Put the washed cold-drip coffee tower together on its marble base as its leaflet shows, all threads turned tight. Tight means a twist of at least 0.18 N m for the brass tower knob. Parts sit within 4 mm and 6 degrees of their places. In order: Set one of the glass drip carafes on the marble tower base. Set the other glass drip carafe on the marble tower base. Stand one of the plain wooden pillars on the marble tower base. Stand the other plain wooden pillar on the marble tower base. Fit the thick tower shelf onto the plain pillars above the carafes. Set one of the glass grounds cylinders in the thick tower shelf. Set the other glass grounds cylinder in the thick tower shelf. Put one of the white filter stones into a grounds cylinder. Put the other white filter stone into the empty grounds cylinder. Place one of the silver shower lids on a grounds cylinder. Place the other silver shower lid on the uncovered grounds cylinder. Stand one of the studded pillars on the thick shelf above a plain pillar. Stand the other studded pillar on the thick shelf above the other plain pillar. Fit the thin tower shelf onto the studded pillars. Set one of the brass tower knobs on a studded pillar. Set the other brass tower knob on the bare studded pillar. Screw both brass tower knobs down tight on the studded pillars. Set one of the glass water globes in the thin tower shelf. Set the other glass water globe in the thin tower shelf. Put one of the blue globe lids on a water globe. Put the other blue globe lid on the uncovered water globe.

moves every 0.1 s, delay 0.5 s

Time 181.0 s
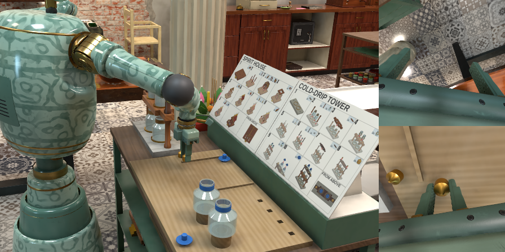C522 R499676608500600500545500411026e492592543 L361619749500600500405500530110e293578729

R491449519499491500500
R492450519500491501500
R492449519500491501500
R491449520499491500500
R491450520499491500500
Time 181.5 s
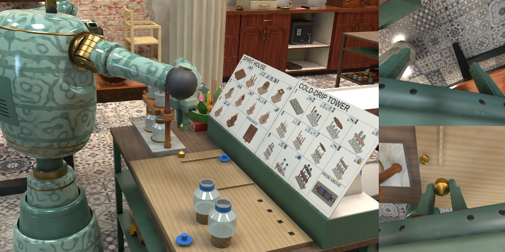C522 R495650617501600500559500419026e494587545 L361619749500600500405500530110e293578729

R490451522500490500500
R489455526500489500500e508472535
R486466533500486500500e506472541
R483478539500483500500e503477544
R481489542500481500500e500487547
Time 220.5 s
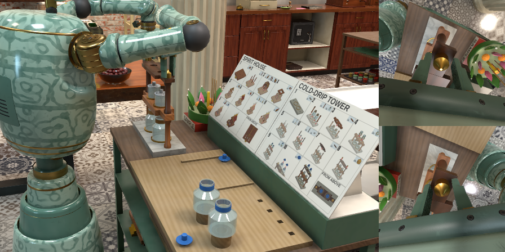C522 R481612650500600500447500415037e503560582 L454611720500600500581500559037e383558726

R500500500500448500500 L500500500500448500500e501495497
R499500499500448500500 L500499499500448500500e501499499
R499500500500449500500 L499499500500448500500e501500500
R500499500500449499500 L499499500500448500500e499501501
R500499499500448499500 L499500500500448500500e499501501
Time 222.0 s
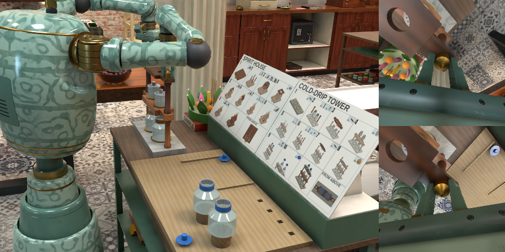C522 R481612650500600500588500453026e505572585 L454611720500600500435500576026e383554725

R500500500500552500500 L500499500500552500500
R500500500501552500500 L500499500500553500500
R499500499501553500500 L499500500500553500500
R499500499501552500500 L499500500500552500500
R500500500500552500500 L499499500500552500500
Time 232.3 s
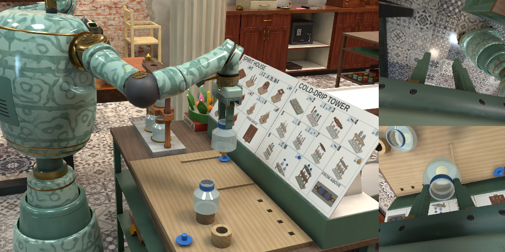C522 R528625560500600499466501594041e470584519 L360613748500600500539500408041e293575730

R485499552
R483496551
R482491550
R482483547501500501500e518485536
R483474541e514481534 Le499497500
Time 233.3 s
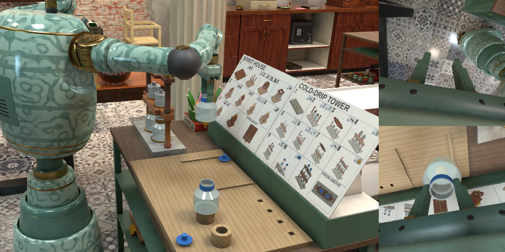C522 R515620619499600500466500594041e498569552 L360613748500600500539500408041e293574729

R480462533
R479463534500500500500
R478466535
R476473537
R473482539
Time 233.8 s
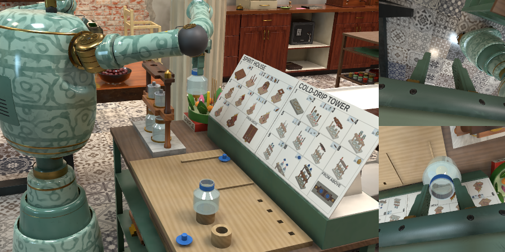C522 R506600639500600500466500594041e501556570 L360613748500600500539500408041e293575729

R470490541
R468496543
R467499542
R466500541
R466500538
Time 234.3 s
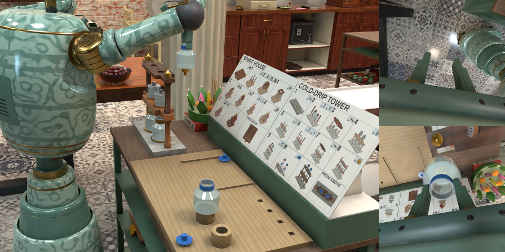C522 R496584657500600499466500594041e498544587 L360613748500600500539500408041e293575729

R468499534
R472497528
R476494522
R480495516
R486499511
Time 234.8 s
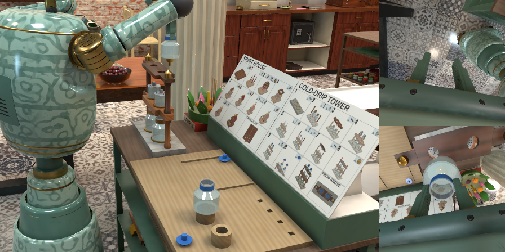C522 R480581681500600499466501594041e489538611 L360613748500600500539500408041e293575729

R492502506
hold
R499500499
hold
hold
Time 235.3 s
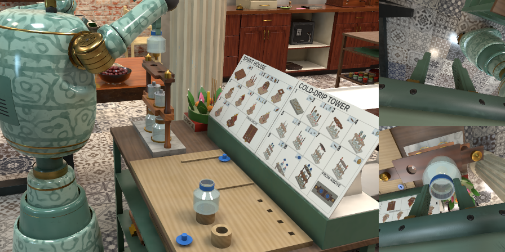C522 R466579696500600500466500594041e478536626 L360613748500600500539500408041e293575729

hold
hold
hold
R500499499
hold
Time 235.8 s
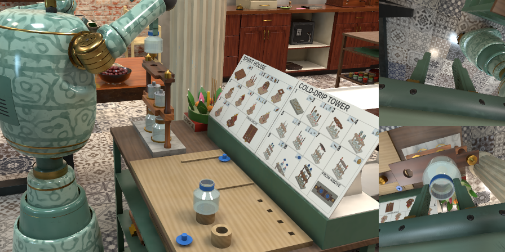C522 R464580698500600500466500594041e477536628 L360613748500600500539500408041e293575729

hold
R501510499
R502520499
R502521499
R500517499
R499512499
R499509499
R500507499
R500507500
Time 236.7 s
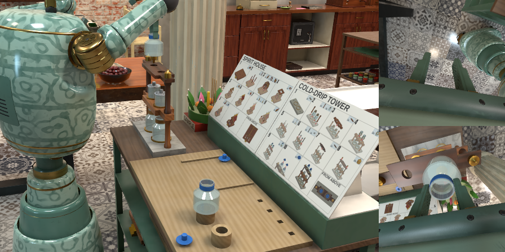C522 R465586698500600500466500594041e479539628 L360613748500600500539500408041e293575729

R500507500
R500506499
R500503499
hold
hold
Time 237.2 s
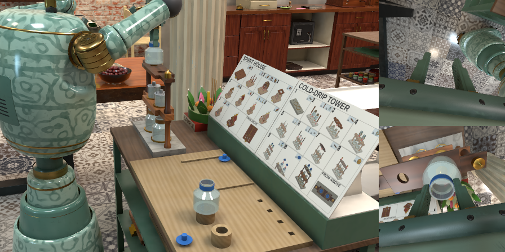C522 R464592698500600500466500594041e481542628 L360613748500600500539500408041e293575729

R500501499500500501512
hold
hold
hold
R499494499
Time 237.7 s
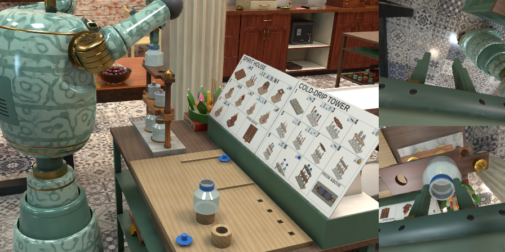C522 R465594698500600500466500594041e481543628 L360613748500600500539500408041e293575729

R500485499e497496501
R503479492
R507480479
R511487465
R515499454
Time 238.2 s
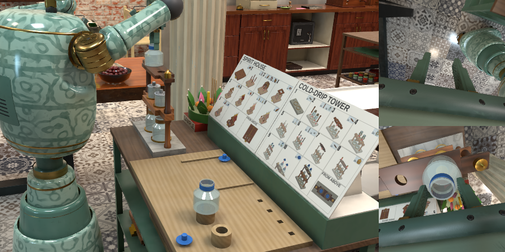C522 R464594698499600500466500594053e482543628 L360613748500600500539500408041e293575729

R517513451500500500504
R516525454
R515529455499500500500
R515525453
R516517450
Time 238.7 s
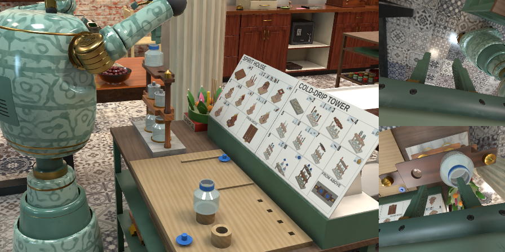C522 R468586687500600500466499594053e485539620 L360613748500600500539500408041e293575729

R517508447
R518504446
R518505447
R517513449
R516523453
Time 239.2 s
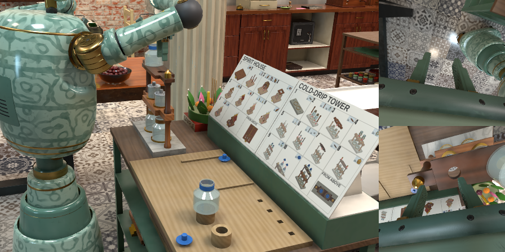C522 R476599658500600501466499594057e499547590 L360613748500600500539500408041e293575729

R515530455
R514533457
R514533457
R514532457
R515531456
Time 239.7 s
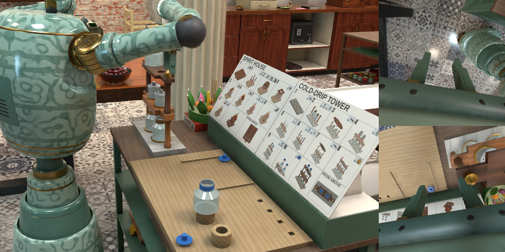C522 R483604633499600501466499594057e499554565 L360613748500600500539500408041e293575729

R515531456
R514530456
R514528456500500499500
R515528455e459524468
R515527454e458526473
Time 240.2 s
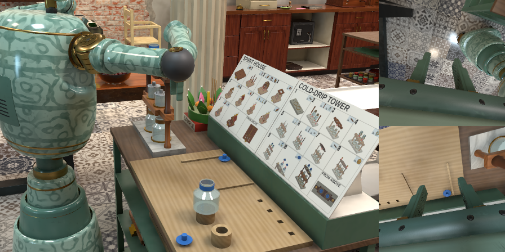C522 R491623606499600500466499594057e488576535 L360613748500600500539500408041e293575729

R515525453e459525479
R516523452e462523485
R517520450e465521489
R517514449499500499500e469517492
R518508448e473514494
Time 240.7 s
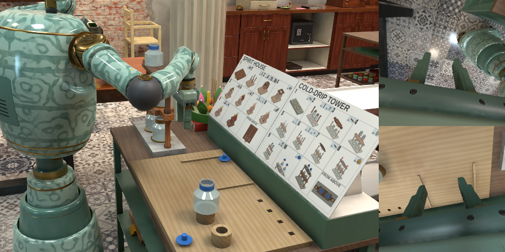C522 R497638584499600501466499594057e470587519 L360613748500600500539500408041e293575729

R518503448e481512498
R518500448e486509499
R516499451e491507500
R514499458e496506501
R512501465e499506502
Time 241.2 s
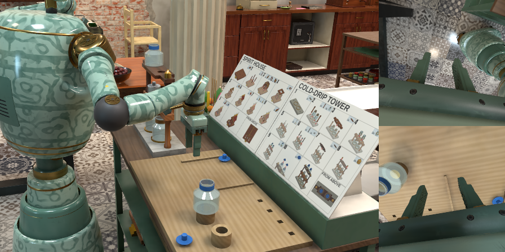C522 R504649557499600500466499594057e450599512 L360613748500600500539500408041e293575729

R510503474
R507506483
R504506491
R502503497
hold
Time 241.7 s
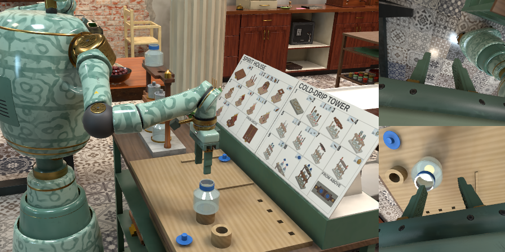C522 R511650529499600501466499594057e442605512 L360613748500600500539500408041e293575729

hold
hold
R501505499
R501511499
R501515499e499513506
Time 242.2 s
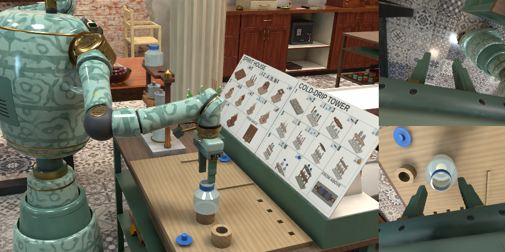C522 R513652524500600500466500594057e443606513 L360613748500600500539500408041e293575729

R501516499
R500513499
R500508500
R500504500
hold
